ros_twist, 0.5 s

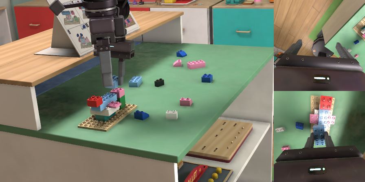R 575 -74 109, 10 6 -99, 99 -12 9, 31. L 492 283 246, 0 0 -100, 26 -97 0, 110. Base. Camera 241 1167 519, 20 -92 -33, -98 -18 -8

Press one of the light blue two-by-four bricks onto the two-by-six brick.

right_twist: {linear: {x: 0.040, y: 0.063, z: -0.029}, angular: {x: 0.06, y: -0.03, z: -0.29}}
right_gripper: {position: 0.001}
left_twist: {linear: {x: 0.000, y: 0.001, z: 0.000}, angular: {x: 0.00, y: 0.00, z: 0.00}}
left_gripper: {position: 0.110}
cmd_vel: {linear: {x: 0.000, y: 0.000}, angular: {z: 0.000}}
